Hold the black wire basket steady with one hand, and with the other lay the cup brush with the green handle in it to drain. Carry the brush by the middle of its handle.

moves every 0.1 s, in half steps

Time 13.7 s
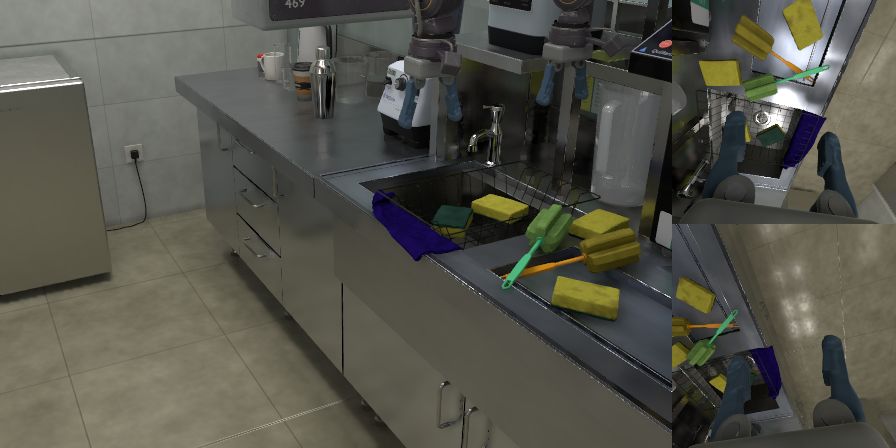C523 R534575526500600500410500457072e487485517 L598579573500600500410500457072e584465582

hold
R490506495500498500500 L493504498
R475514487500492500500 L481508493500498500500
R451528471500486500500 L460518487500496500500
R428542457500478500500 L440526480500494500500
R408554445500474500500 L422534475500494500500
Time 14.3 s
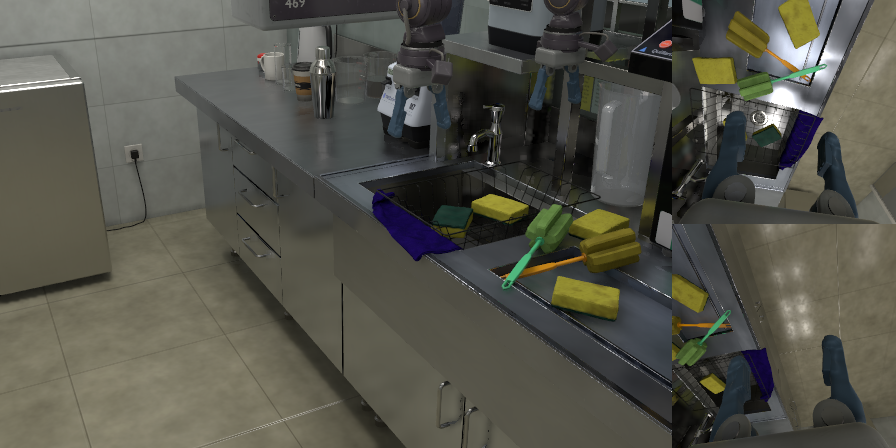C523 R528578523500600500412500452072e484485514 L594582572500600500410500456072e583467579

R397560439500470500500 L411540471500492500500
R391562435500468500500 L404544469500492500500
R388564435500468500500 L400546467500492500500
R387564434500468500500 L399546466498492501500
R386564435501468502500 L397546467498492501500
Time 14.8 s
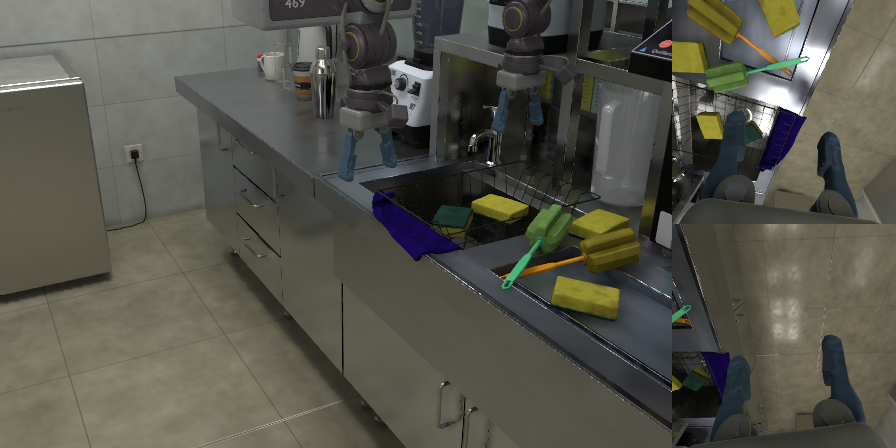C523 R508590510501600500424500435072e471489505 L576590566501600500413501451072e577474565

R386564435501468502500e428534462 L397544467498492501500
R387564434498468501500e429536467 L396544466498492501500
R387564434498468501500 L396546466500492503500
R387564434498466501500 L396546468500492503500e438554450
R388564435500468500500 L400544470501492502500e460558460
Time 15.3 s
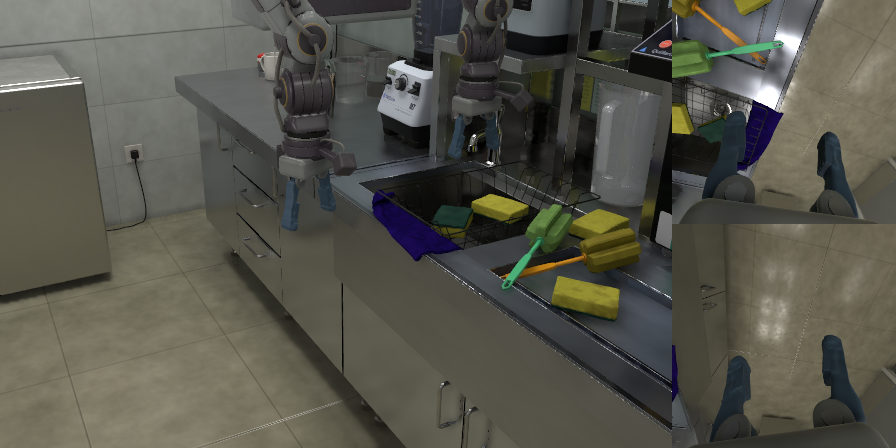C523 R486603497500600500440500420072e458495499 L556599559500600500416500447072e564484552

R391562438500468500500 L404542472500492500500e480560467
R405554445499472498500 L420534474500492500500e492558475
R422544456497478500500 L436526478e497546481
R448528471498484501500 L458516486498496501500
R471516482
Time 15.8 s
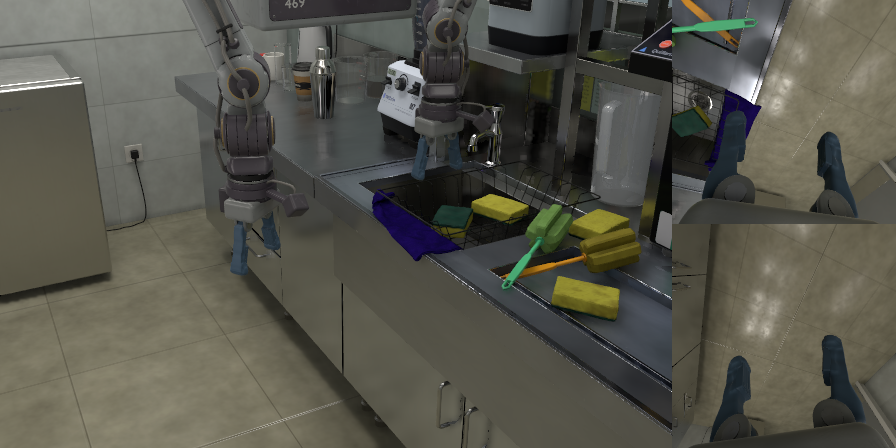C523 R469613487500600500456500410072e448502496 L541606554500600501418500443072e561494547

R488506492500496500500
hold
hold
hold
hold
B500500504
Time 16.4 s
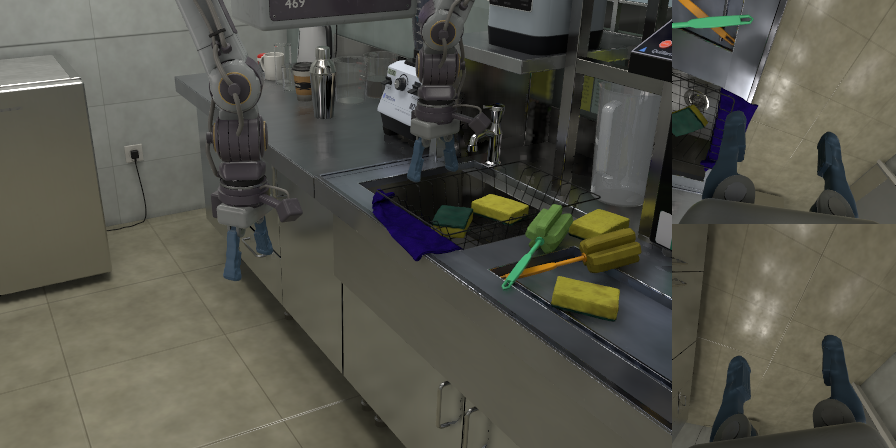C523 R467614486500600500457500410072e447502496 L540606554500600500418500442072e561495546

B499500511
B498501520
B497501527
B497501534
B497502541
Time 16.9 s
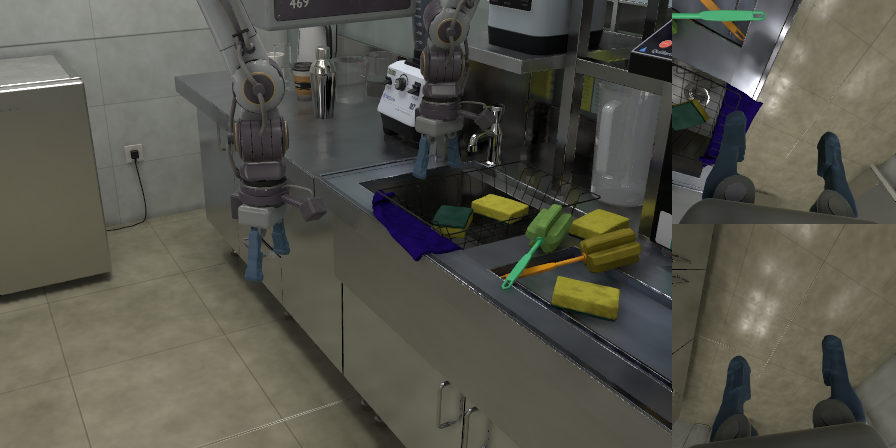C523 R474614486500600500463500407072e455502494 L542606558500600500422500437072e564495553

B496502549
B495502555
B495502561
B494502566
B494502570
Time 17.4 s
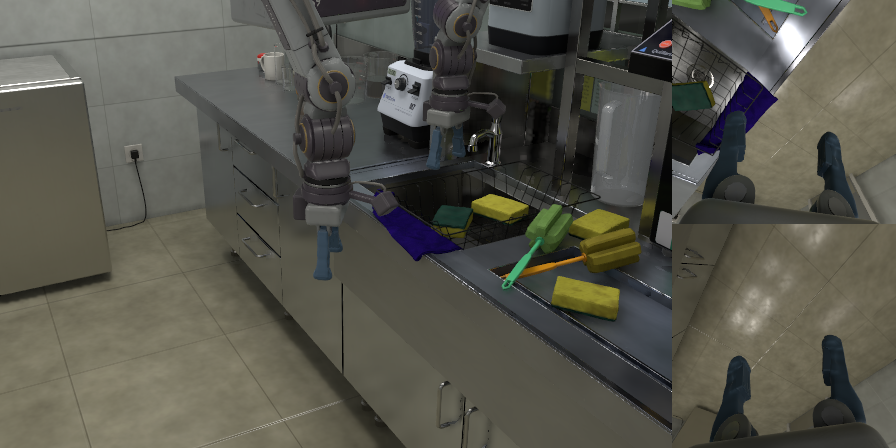C523 R498614487500600500484500401072e476502491 L549606572500600500438500422072e571495571

B493503574
B493503578
B493503582
B493502584
B492502585
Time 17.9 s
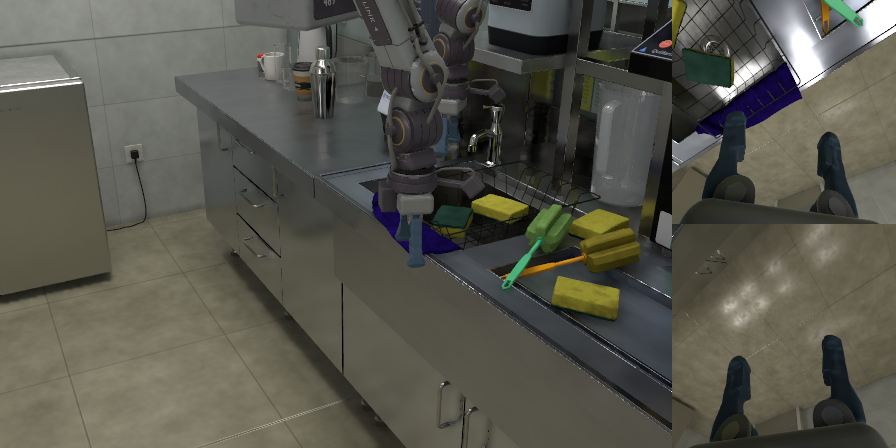C523 R528614496500600500513500401072e506502494 L552606593500600500463500407072e573495598

B492503586
B493503586
B493503585
B493503584
B492503582
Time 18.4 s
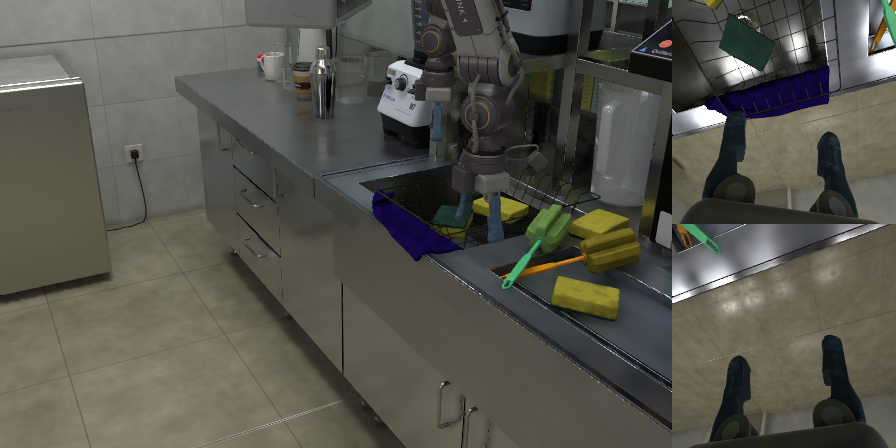C523 R555614516500600500543500410072e535502506 L548606615500600500493500400072e567495626

B493502580
B493502576
B494502572
B494503567
B495502562
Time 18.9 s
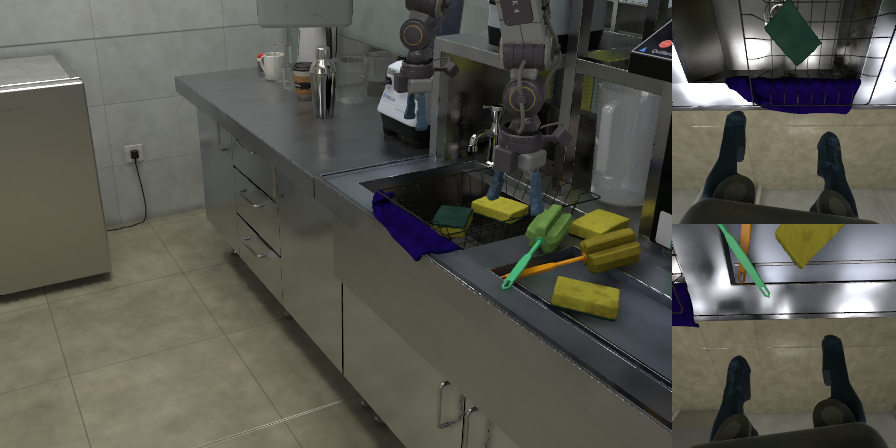C523 R573614539500600500566500425072e557502525 L540606633500600500521500402072e555495649

B495502556
B496502550
B496502543
B497501536
B497501529
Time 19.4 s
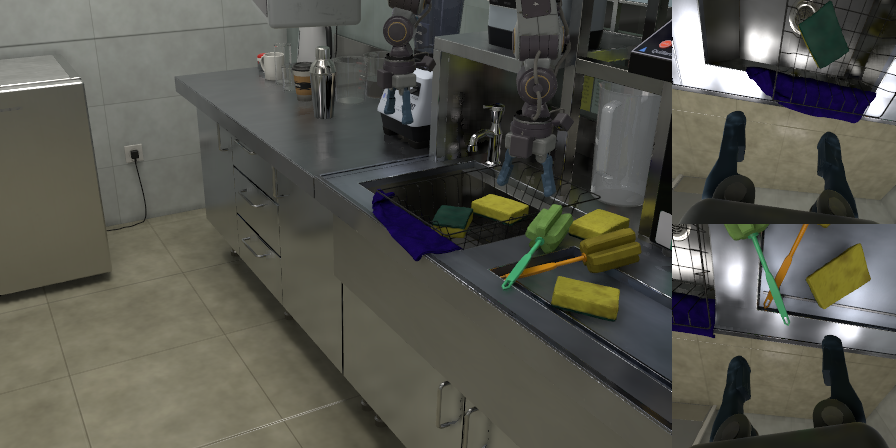C523 R581614556500600500578500438072e568502539 L532606642500600500538500407072e544495661

B498501522
B499501514
hold
hold
hold
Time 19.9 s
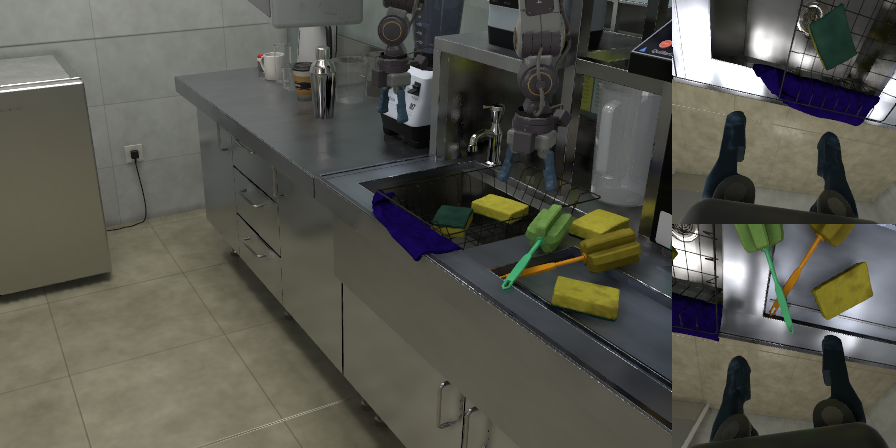C523 R583614561500600500581500442072e570502543 L530606645500600500542500409072e541495664

hold
hold
R500504500 L500504500
R500514500e500514500 L500514500e500514500
R500532500e500532500 L500532500e500532500
R500550500e500550500 L500550500e500550500
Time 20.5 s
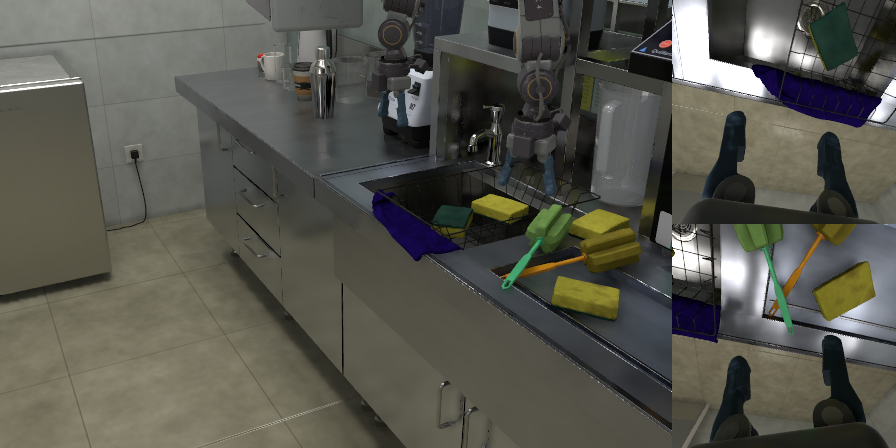C523 R583617561500600500581500441072e570504543 L530609645500600500542500409072e541497664

R500566500e501564502 L500566500e502566499
R500572500e503570503 L500572500e503572497
R500566500e501566502 L500566500e502566499
R500562500e501562502 L500564500e502564499
R500556500e500556500 L500556500e500558500
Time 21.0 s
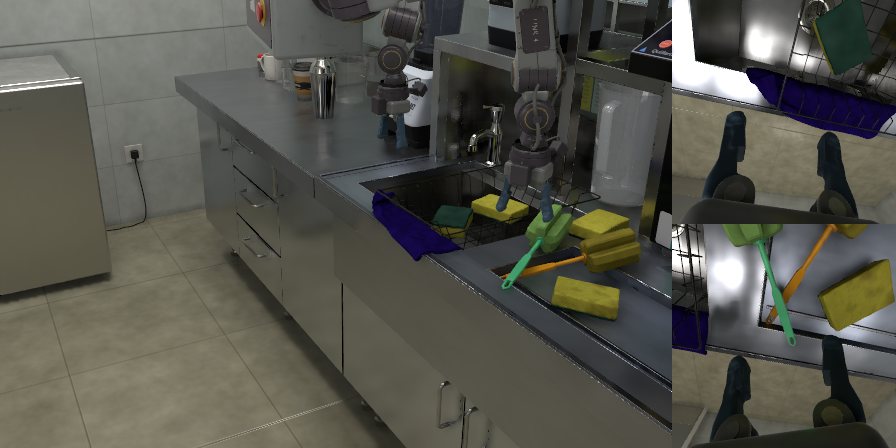C523 R583628561500600500581500441072e570517544 L530621645500600500542500409072e541509663

R500552500e499552498 L500552500e498552501
R500540500e497540497 L500538500e496538501
hold
hold
hold
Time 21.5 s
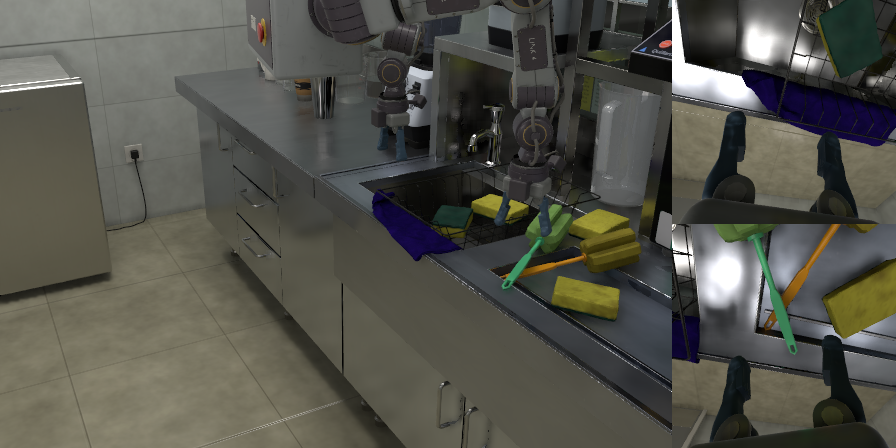C523 R583635561500600500581500441072e570524543 L530628645500600500542500409072e541516664

hold
R500516503500498500470 L498518501500500500460
R504536507 L498536501500498500460
R506564510 L497566503500498500460e517568504
R508584512500496500500 L497586503500496500500e517596517
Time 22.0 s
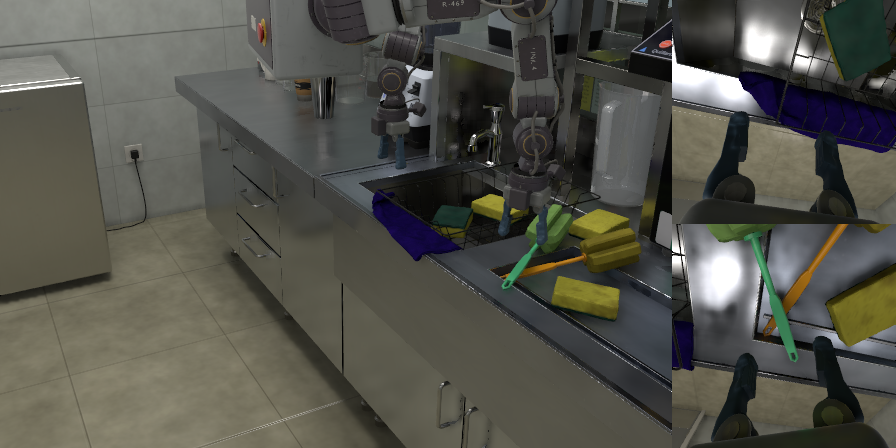C523 R583640561500600500581500442057e571528545 L530632645500600500542500409066e542521663

R505588509 L494588502500496500464e513598515
R501580504 L496578501e508584512
R500564503 L496562501
R500548500 L498546501
R500530500 L498530501
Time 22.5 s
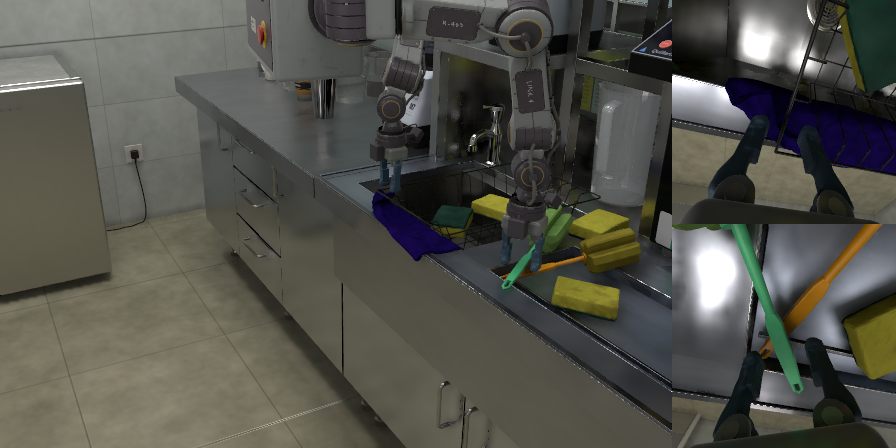C523 R584655562499600500582500443042e572542549 L529647645500600500544500410030e544537665

hold
hold
R500502500500500500460 L502502499500500500470
R500500500500500500460
R500500500500500500460
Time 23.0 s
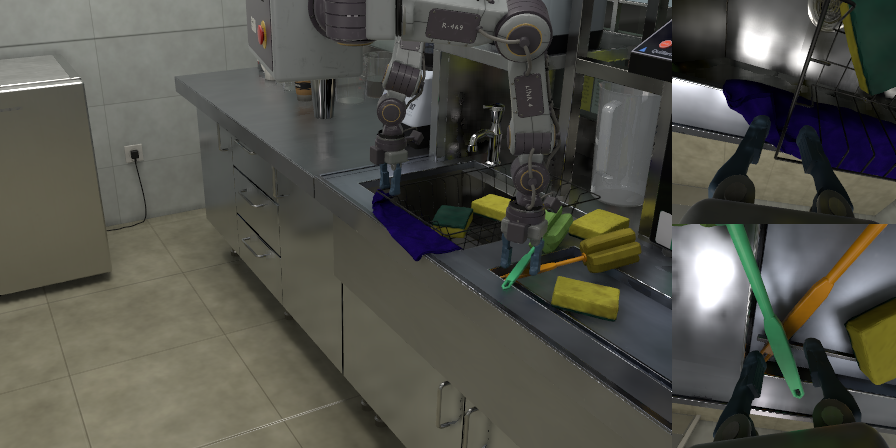C523 R584656562500600500582500443036e572543549 L529649645500600500544500410025e544538665

R500500500500500500461 L500500500
hold
hold
hold
hold
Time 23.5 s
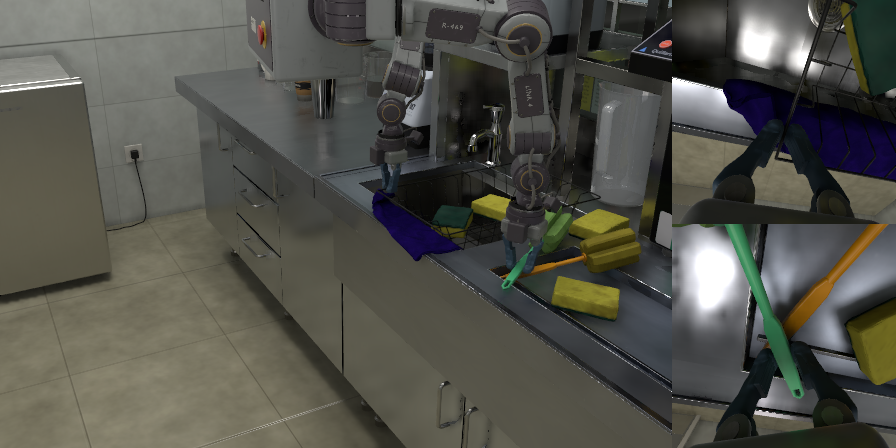C523 R584656563500600500582500443015e572543549 L529649645500600500544500410003e544538665

hold
hold
R500498500
R500486500
R500470500
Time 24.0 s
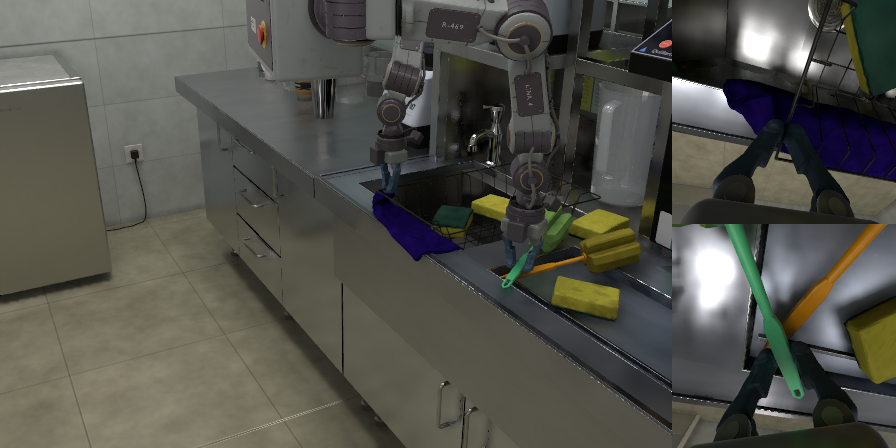C523 R584656563500600500582500443015e572543549 L529649645500600500544500410002e544538665

R500444500
R500422500
R502408499
R502406499
R500420500
